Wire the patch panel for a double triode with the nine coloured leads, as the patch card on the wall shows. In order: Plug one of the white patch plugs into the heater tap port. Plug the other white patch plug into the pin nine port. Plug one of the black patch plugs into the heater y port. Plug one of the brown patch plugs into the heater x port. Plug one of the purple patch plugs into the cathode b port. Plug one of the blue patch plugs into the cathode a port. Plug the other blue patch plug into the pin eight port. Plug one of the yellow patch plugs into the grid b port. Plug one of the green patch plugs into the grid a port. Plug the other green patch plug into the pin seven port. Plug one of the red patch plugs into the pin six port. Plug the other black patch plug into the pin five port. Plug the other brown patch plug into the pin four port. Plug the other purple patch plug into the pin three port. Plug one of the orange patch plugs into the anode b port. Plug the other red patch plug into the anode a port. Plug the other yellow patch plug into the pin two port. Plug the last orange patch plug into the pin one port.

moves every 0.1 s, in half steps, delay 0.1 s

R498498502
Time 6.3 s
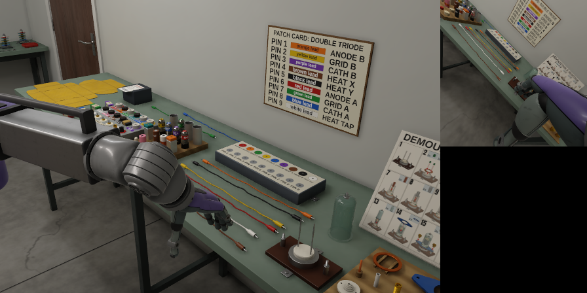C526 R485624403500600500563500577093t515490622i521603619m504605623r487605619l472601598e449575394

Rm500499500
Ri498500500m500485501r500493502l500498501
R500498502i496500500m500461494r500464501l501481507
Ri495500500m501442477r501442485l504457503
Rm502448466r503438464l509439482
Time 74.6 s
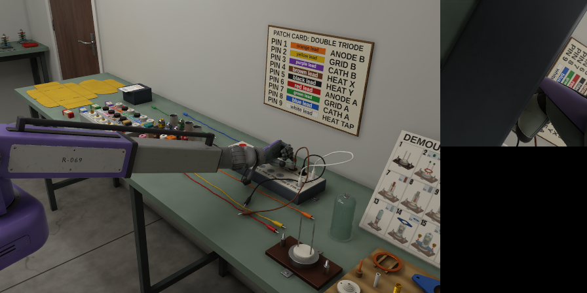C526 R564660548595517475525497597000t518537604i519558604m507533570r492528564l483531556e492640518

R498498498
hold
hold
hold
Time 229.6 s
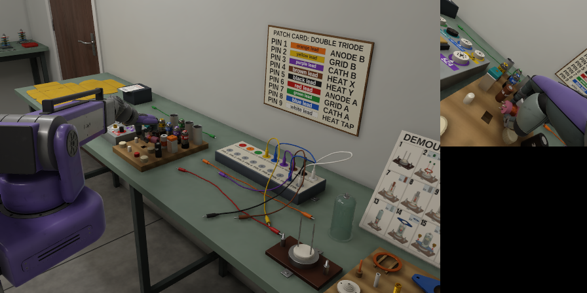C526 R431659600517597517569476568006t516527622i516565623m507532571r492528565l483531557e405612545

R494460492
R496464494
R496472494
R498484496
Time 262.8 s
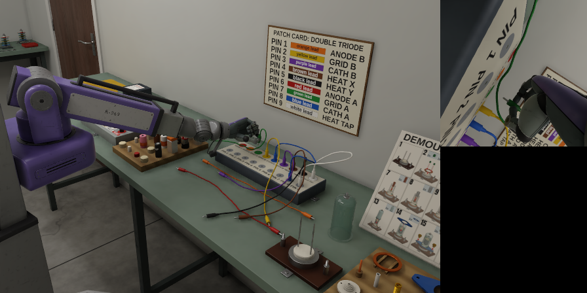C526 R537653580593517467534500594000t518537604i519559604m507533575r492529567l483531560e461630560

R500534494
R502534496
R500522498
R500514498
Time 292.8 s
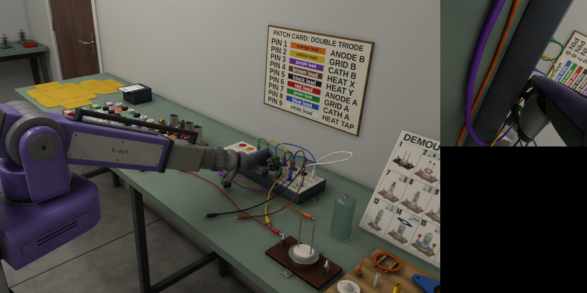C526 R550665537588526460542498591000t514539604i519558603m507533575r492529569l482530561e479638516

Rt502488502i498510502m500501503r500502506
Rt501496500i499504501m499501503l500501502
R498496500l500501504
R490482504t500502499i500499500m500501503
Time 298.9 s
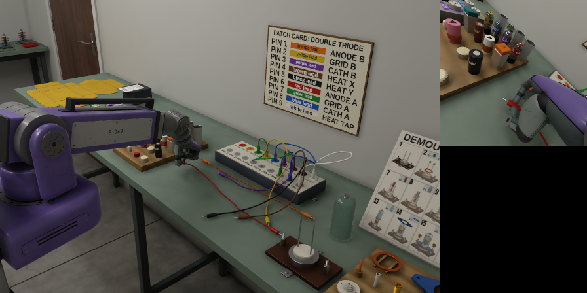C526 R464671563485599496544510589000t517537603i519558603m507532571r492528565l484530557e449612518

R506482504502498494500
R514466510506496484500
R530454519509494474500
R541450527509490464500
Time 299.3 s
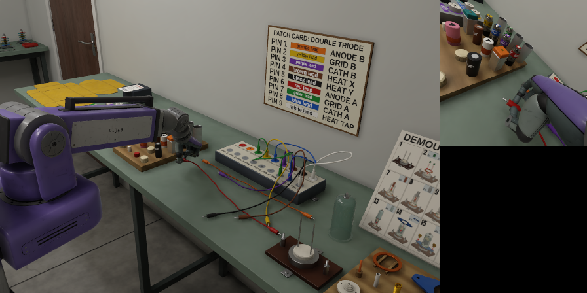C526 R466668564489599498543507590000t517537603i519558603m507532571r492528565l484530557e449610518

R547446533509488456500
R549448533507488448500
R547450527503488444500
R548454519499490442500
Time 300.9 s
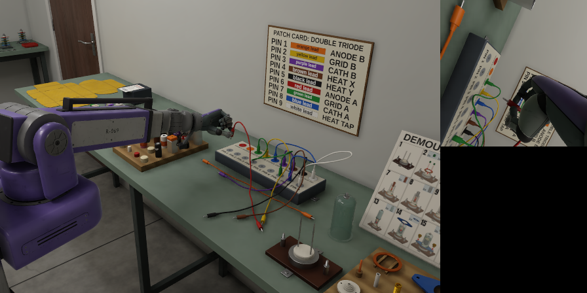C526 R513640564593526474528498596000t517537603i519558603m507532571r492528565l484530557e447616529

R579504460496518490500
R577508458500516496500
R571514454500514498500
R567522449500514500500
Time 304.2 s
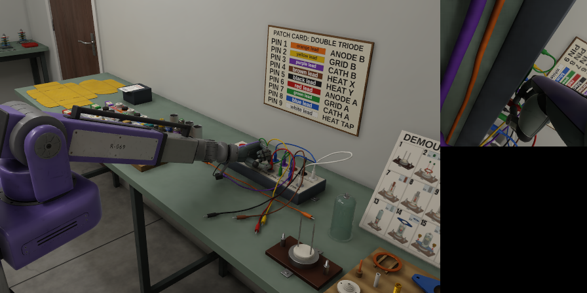C526 R543662545585521452549501587000t517539604i519557603m507533571r492529565l483531557e473637527

R500512498t506528474i507475476m500500499r500500498
R500514498502500504500
R502516498
R502518498
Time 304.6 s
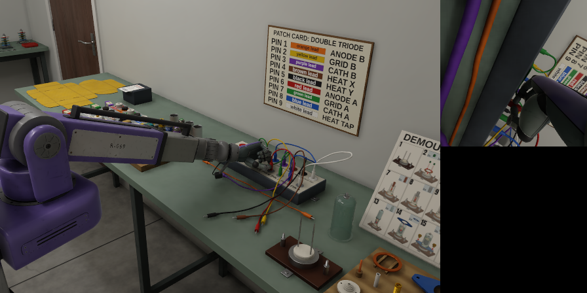C526 R543663545584525452549502587000t516539604i519557603m507533570r492529565l483531557e473636527

hold
hold
hold
R502504498t507526478i506477479m500500501r500500499
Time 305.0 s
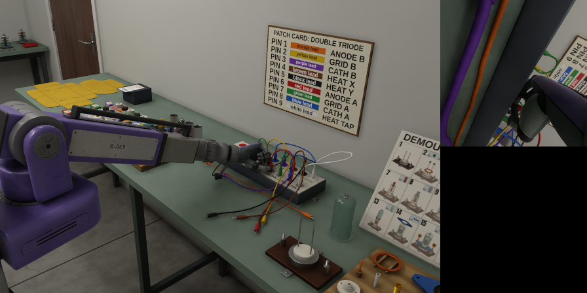C526 R543664545584526452549501587000t515539604i519557603m507533570r492529565l483531557e473637527

R502502498t505516488i504485489m500500506r499500503l500500502
R502500498t503500498i500500499m500502509r499501507l500500508
Rt502491501i499509502m500502510r499500508l499501513
Rt502489500i499511502r500500506
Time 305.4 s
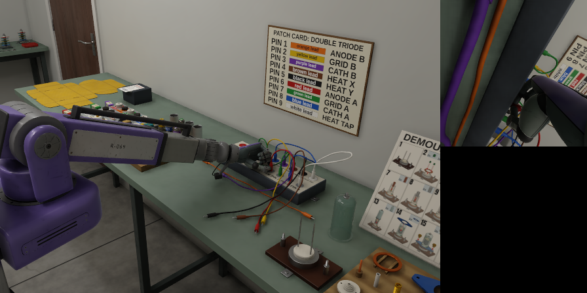C526 R543664545584526452549502587000t517538604i519558603m507533576r492529570l483531561e473637527

Rt500488501i498511502r500500505
Rt500496500i499504501m499501503r500501503
R498496500i500499500m499502506
R490482504t500502500m499501505r500501501l500501502
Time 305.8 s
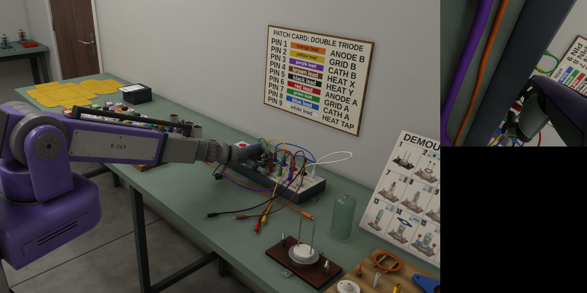C526 R544664545584526452549502587010t517527604i517569605m507535582r492530577l482532569e473637527

R476462507502500502500m500501503r500501501
R456442503516494518500m500501501
R440430493531490535500
R437444477541492551500l501500500
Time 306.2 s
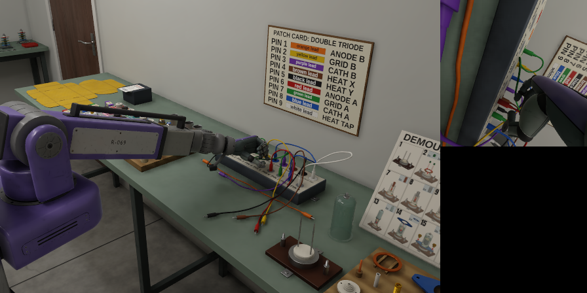C526 R537657546582536456547500588008t517529604i518567605m506536586r492531578l481532571e470630526

R443464463543496561500
R457482459541502567500
R465488461538508569500
R465492461534514573500
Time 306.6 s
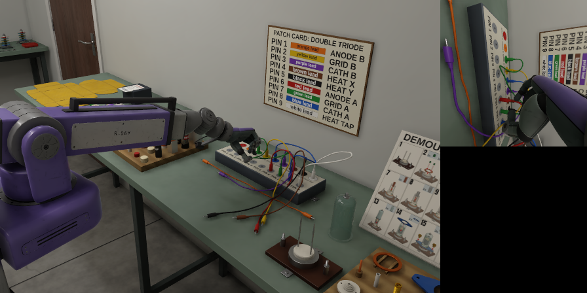C526 R526652539559576473548495588008t517529604i518567605m506536586r492531578l482532571e467609512

R461494455528518577500
R453496449522520581500
R447500443516522582500
R449502445508522570500
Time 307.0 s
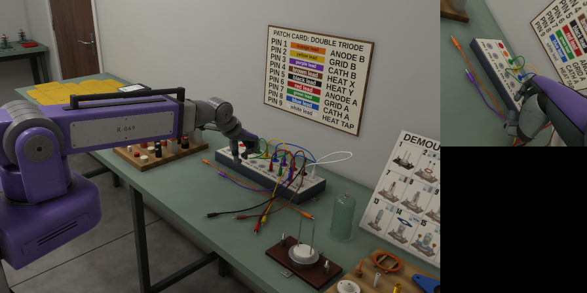C526 R515652531509598485558507581008t517529604i518567605m506537586r492531578l482532571e476598501

R455504451503518554500
R469502465499512534500
R484502482500506518500
hold
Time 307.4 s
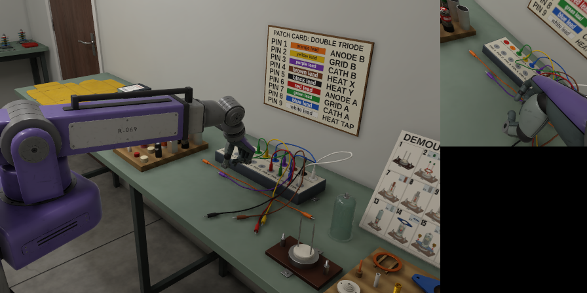C526 R506652523476596488562525575008t517529604i518567605m506537586r492531578l482532571e482595493

hold
hold
hold
R514496514500500496500t500499500i499501500
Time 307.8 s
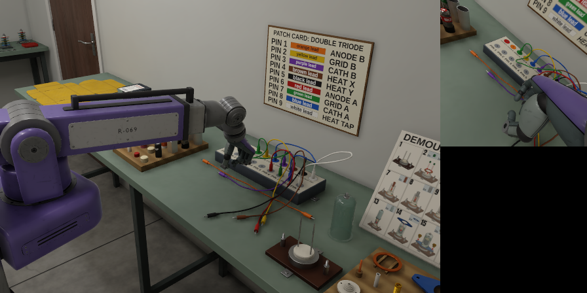C526 R506652523474596488561526575008t517529604i518567605m506537586r492531578l482532571e483595493

R527492533500500492500
R541490555502502486500i500501500
R549488567504506480500
R554488575507510476500
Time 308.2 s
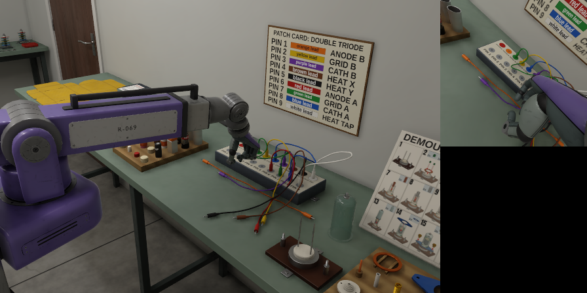C526 R512651531480597489564521574009t517528604i518567605m506537586r492531578l482532571e486595498

R556488577507512474500
R556492577507512474500
R556500577507512474500
R552522571504512480500
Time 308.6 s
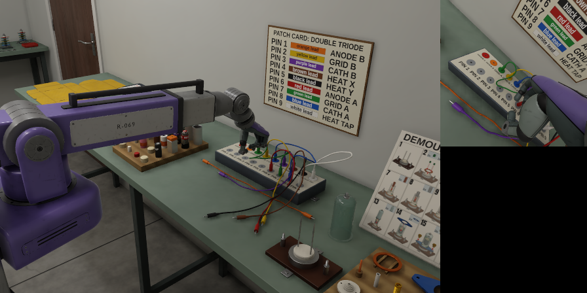C526 R524649547496600494572507569009t517528604i518568605m506537587r492531578l482532571e488595511

R545542559502510486500
R527558537500506492500
R512562514
R502552500
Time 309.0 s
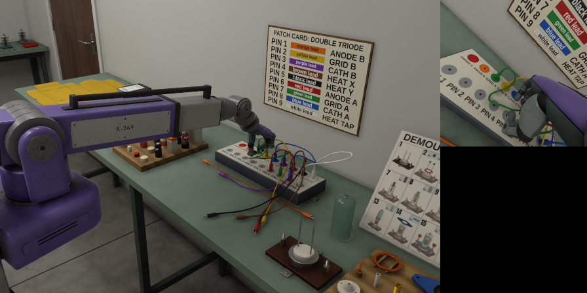C526 R532658557504600494576501565009t517528604i518568605m506537587r492531578l482532571e492603522

R498534498
R498516498
hold
hold
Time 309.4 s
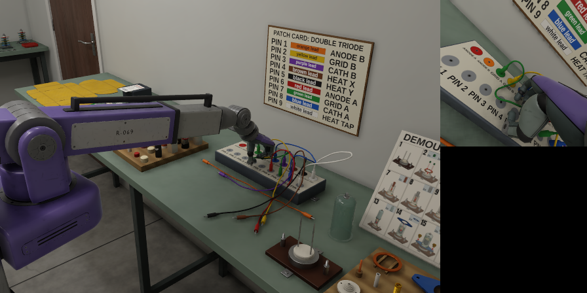C526 R532665557505600495576500565009t517528604i518568605m506537587r492531578l482532571e492610523

hold
Rt500504500i500497500
Rt500505500i500495500
hold
Ri500495499
Ri501495499
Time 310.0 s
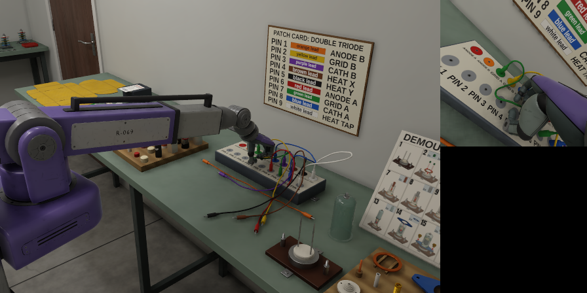C526 R532665557505600495576500565003t517532604i518564605m506537586r492531578l482532571e492610523

Rt500501500i501495499
Rt500502500i501495499
Rt500504500i500495499
Ri500495499
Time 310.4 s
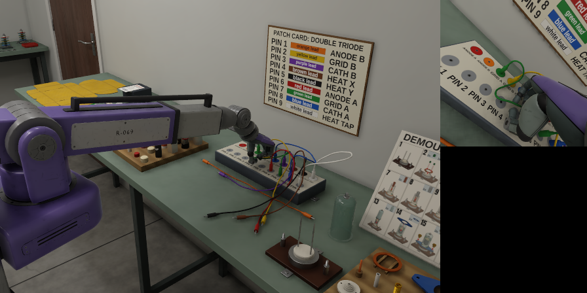C526 R532665557505600495576500565000t517534604i519558604m506537586r492531578l482532571e492610523

Rt500504499i501495498
Rt500504499i501495498
Ri501495498
Rt500503500
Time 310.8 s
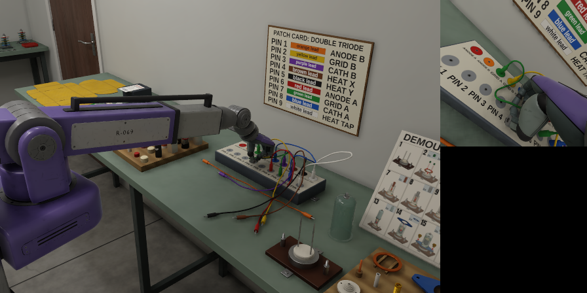C526 R532665557505600495576500565000t517538604i520553603m506537586r492531578l482532571e492610523

Rt500501499i500498498r500500499
R500490498t501504497i501495496m500499498r500499497l501500498
R502476500t501506496i501493495m500498496r500499496l502499496
R506458502m500498496r500499496
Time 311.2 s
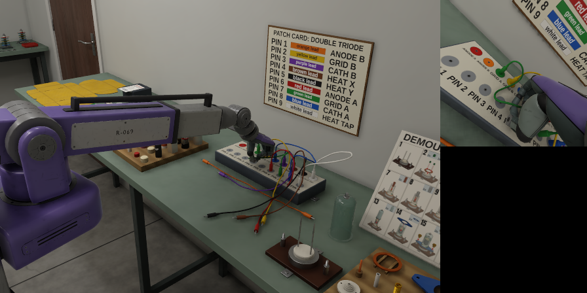C526 R532664557504600495576500565000t517538604i520553603m506536586r492531577l482532569e492610523

R510442506m500498496r500499496l502499496
R514432508i498495496m500498496r500499496l501499496
R518428512i497496497m500499496r500499496l501499496
R524430517m501499496r500499496l501499496
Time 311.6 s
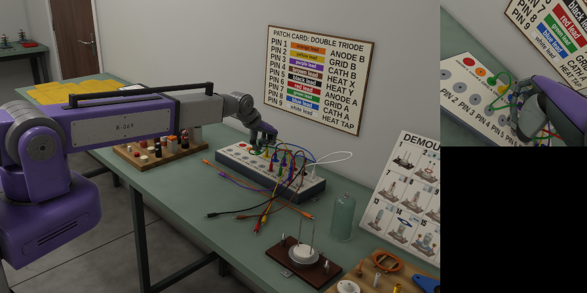C526 R535652559504600495576500565000t517539603i524551602m506534580r492530573l483530564e494601524

R530436519m501499496r500499496l501500496
R539440525i499494496m500499496r500499496
R545448529m500499496r500499496
R551462535m500499496r500499496l500501498
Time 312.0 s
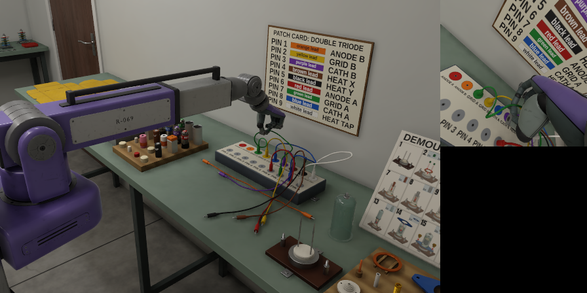C526 R541640564504600495576500565000t518539604i521552603m507532576r492528569l484530559e500590528

R557480537m500500496r500500496
R559498539
R557514537m500501498l500500499
R547522531m500500498r500501498
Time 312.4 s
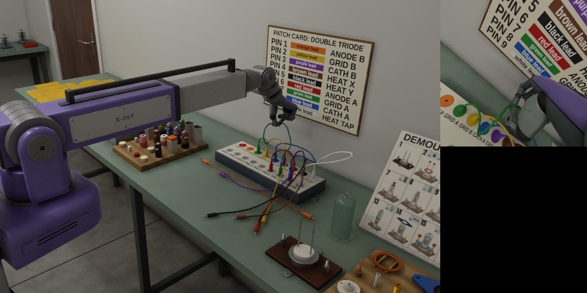C526 R553637572504600495576500565000t518539604i521552603m507532571r492528566l483531557e511586536

R537524523
R526516515t500504498i500496497m500500501r499500499l500500502
Rt500495501i499507501m500501508r499500503
Rt499486503i497520503m500502512r499502510l500500507
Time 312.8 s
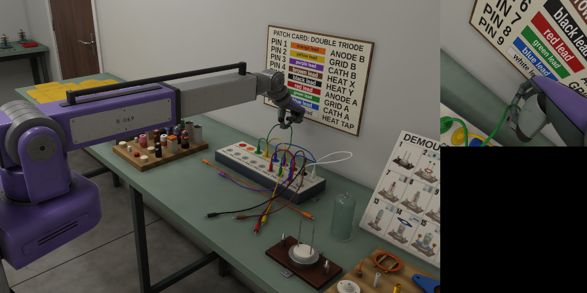C526 R560641577504600495576500565000t517539604i521553603m507532571r492529565l483531557e519590542

Rt498482503i496523503r500502508l500501509
Rt498483501m499503509
Rt499492500m499503507r500501503
Rt501497499r500501503l500500502
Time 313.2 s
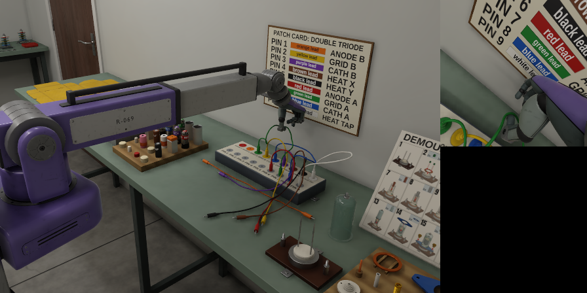C526 R560641576504600495576500565020t515520606i517575606m506535583r492530574l483531565e519590542

Rm500501502l500501502
R498486498r500500502l500501502
R498468498r500500502l500501504
R490442492
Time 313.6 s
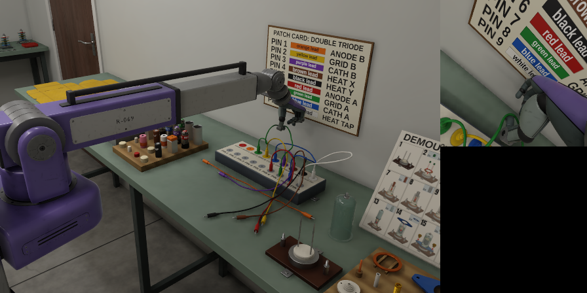C526 R560640576504600495576500565022t517519606i517576606m506536587r492531577l482532568e519590542

R478422482l500500502
R461422467l500500501
R443434453
R429450442
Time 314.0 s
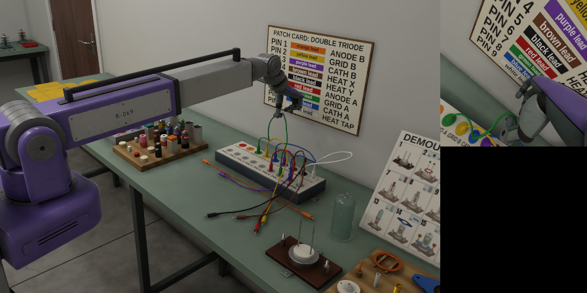C526 R554626572505600495576500565022t517519606i517576606m506536587r492531578l482532570e515578539

R423462438t500501500
R427470442
R439478451
R461484467
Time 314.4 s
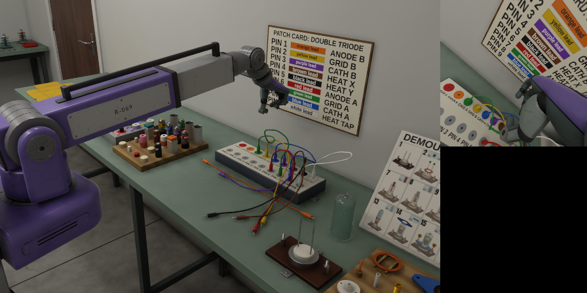C526 R540619561505600495576499565022t517520606i517576606m506536587r492531578l482532570e501572527

R482492484
hold
hold
hold
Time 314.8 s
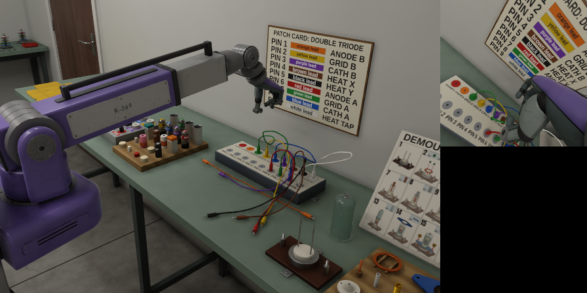C526 R536617558505600495576500565021t517520606i517576606m506536587r492531578l482532570e496570523

R490510482498498502500t500501499i500498499
R481524462496494502500t500504498i500495499
R471540437494484502500
R464550421492474502500t501504499i501495500
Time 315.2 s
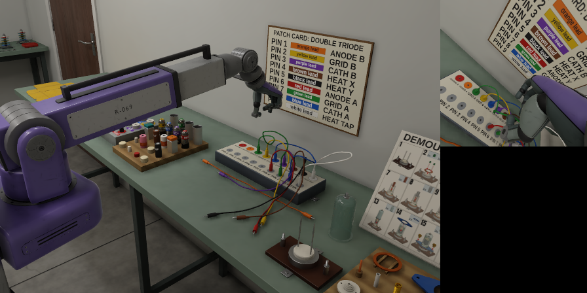C526 R534621553504600493574502567018t517522604i517574605m506536587r492531578l482532570e495572521

R458558411492466500500t501504500i501495500
R458560409492462498500t501504500
R458560407492458498500i500496500
R456560409490454502500t500502500
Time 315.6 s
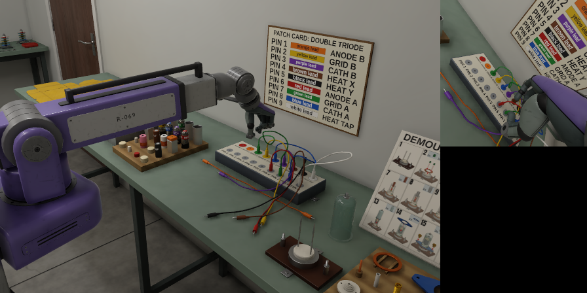C526 R526633535507599489556505583011t518527604i518568605m506536587r492531578l482532570e490581504

R458560411490452508500t500498500i500499500
R460558411488452514500t500501499i501497499m500499498r500500497l500500499
R462560409490452522500t500501500i500499500m500500501r500500499l500500501
R462560411491454526500i500498499m500499500
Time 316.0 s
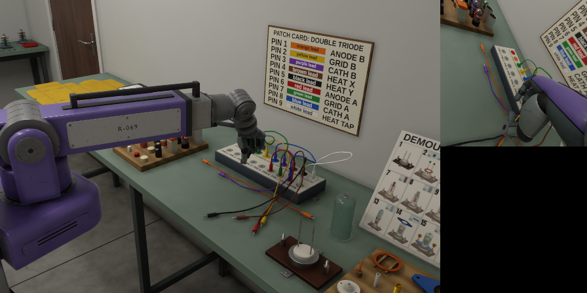C526 R518645517506599484525514596008t518527604i518566605m506536586r492531578l482532570e488590488

R464560411495460528500i499501500m500500501
R464556415497470526500
R470546427500482522500m500501500
R477534445500490516500
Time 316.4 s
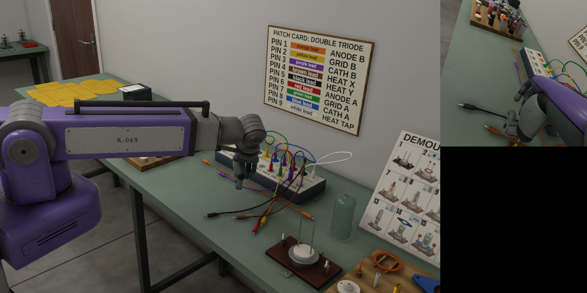C526 R510657499494598482498517598007t517529604i518566605m506536587r492531578l482532570e494599475

R489518470
hold
hold
hold
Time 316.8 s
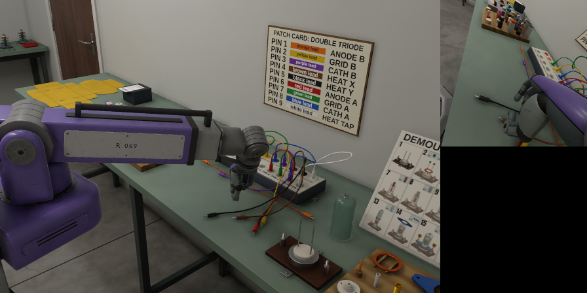C526 R508661494489598482494517598008t517529604i518566605m506536586r492531578l482532570e495603469

R490512502504498492500
R480526502508494486500
R474540503510482486500
R470546505512472492500
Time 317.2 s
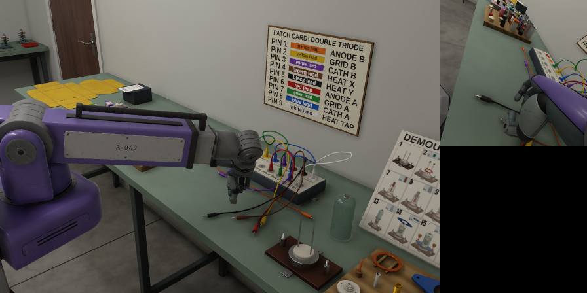C526 R505664495495599485492514599008t517529604i518566605m506536586r492531578l482532570e491605468

R452542499512468504500
R434532489508470516500
R446530487504478518500
R470534491
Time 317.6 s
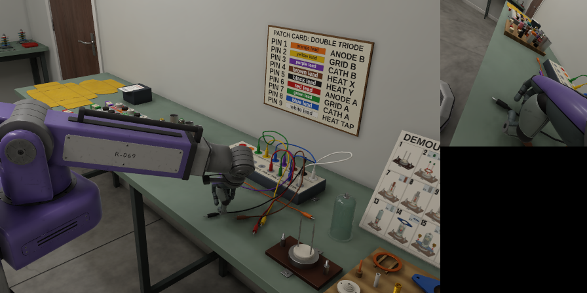C526 R495672494493599491471507595008t518529604i518566605m506536586r492531578l482532570e487613467

R490532498500496506500
R498524500
R500512500
hold
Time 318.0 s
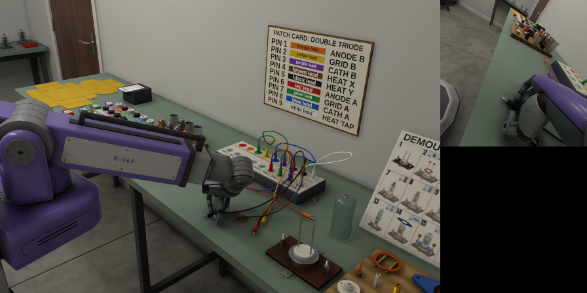C526 R493678494490599491467505594008t518529604i518566605m506536586r492531578l482532570e487619467

Ri500500501
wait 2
R498504498t500501500i500499500
R494508498t500504499i500496499m500499498r500499498l501500498
Rt501506498i501495498m500498496r500499496l501499496
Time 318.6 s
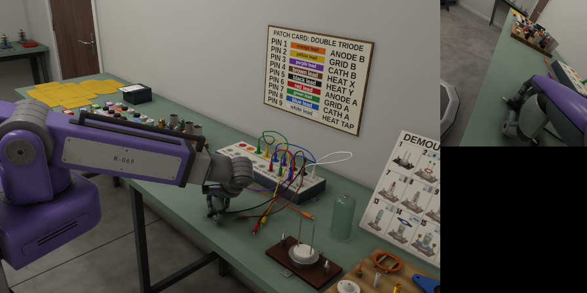C526 R493679493490599491467505594007t518529604i518565604m506536586r492531578l482532570e487620467

R498506498t501506498i501495499m500498496l502499496
Rt500505498m500498496r500499496l502499496
Ri500497500m500498496r500499496l502500496
Rt500503500m500499496r500499496l501499496
